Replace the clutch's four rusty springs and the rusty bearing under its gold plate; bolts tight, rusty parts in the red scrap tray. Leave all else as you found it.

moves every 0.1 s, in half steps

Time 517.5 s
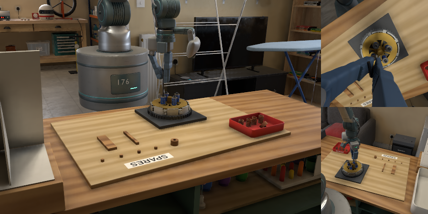C518 R503568528500600499593500463004e474426578

R497498499500552500500
R499498498501566502500
R498498497501568502500
R496498498500560500500
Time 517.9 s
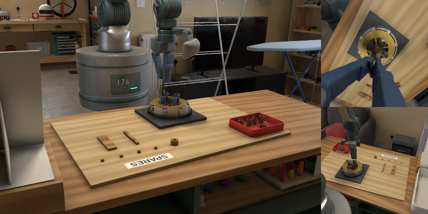C518 R504568528499600500568500426004e475426578

R496498499500552500500
R496498499499550502500
R496498499499550502500
R496498500502546501500
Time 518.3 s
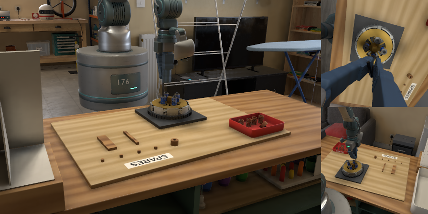C518 R504568527499600499540499408004e475426577

R494498499502542501500
R493498501500528500500
hold
hold
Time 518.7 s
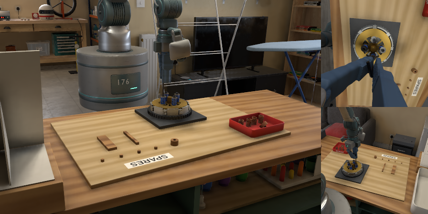C518 R504568526499600499529499404004e475427577

R494498505501494502500
R494498505501482502500
R494492504502480501500
R494484504502474501500
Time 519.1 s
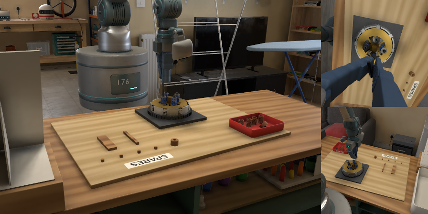C518 R503567527499600499540500408004e475426577

R495484507502446501500
R497492507500414500500
R496500507500398500500
R493500507500394500500
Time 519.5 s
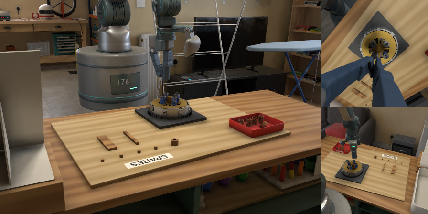C518 R503566528499600499587500451004e474425579

R492498506500392500500
R491496504500392500500
R492496502500392500500
R492498500500392502500
